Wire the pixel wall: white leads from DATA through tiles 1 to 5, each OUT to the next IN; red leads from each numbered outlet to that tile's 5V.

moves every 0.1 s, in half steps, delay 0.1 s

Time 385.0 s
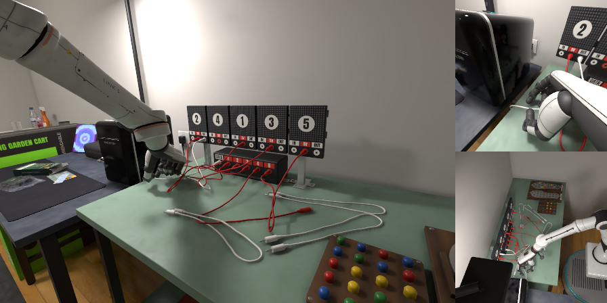C516 R426576434456588518538500593007t524548655i530592678m509562605r486558594l470556585e407467312

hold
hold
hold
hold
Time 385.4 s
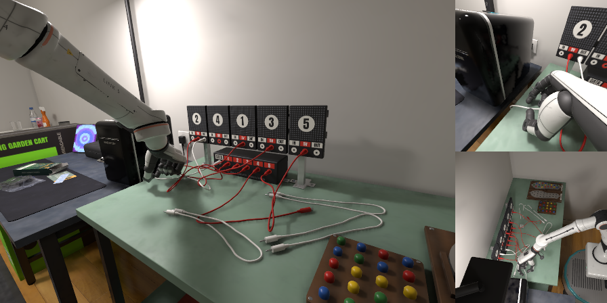C516 R426576434456588518538500593007t524548655i530592678m509562605r486558594l470556585e407467312

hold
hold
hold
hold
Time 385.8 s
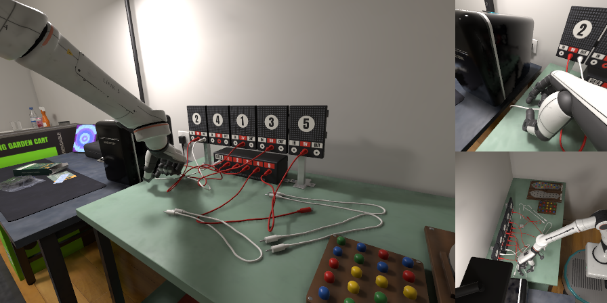C516 R426576434456588518538500593007t524548655i530592678m509562605r486558594l470556585e407467312

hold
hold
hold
R498504496
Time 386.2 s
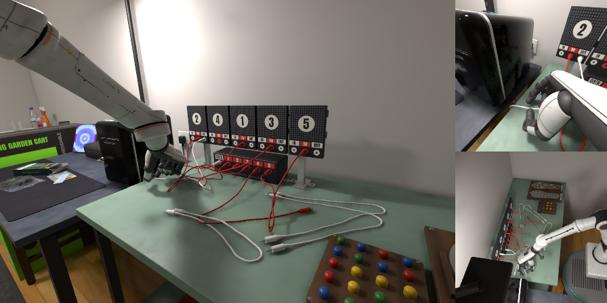C516 R426576434456588518538500593007t524548655i530592678m509562605r486558594l470556585e407467312

R497508493
R493508483
R487506471
R483508458i500498501
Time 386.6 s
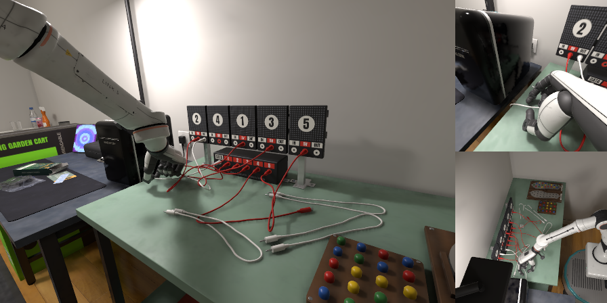C516 R425576433456588518538500593008t524548655i530592678m509562605r486558594l470556585e407466311

R481508454498498499500i499497501
R479508453i499494500
R478510452i498491498
R476510451i499490497
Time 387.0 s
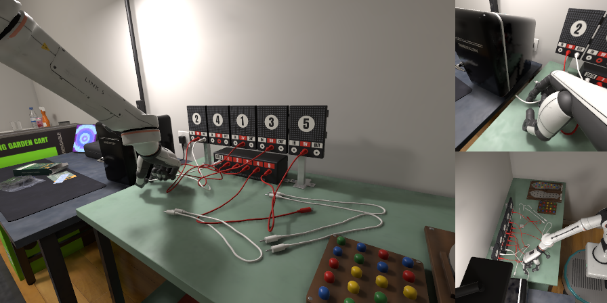C516 R422576424457588519538498593008t524549655i530593679m509562605r486558594l470556585e404463305

R476510451i499493497
R476510451i500497498
R478508452i501502499
R481508462i502506500
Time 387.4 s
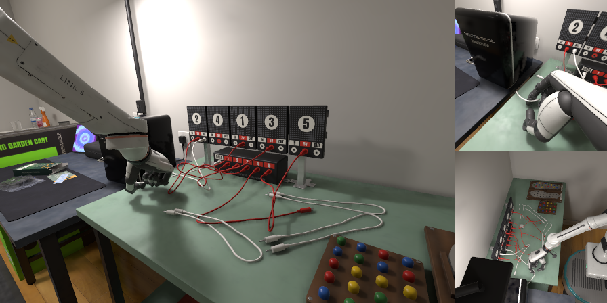C516 R419576415457588519538498593005t524549655i529587677m509562605r486558594l470556585e400460297

R484506474i502508501
R490506486i502507503
Ri500499502
Ri498492501
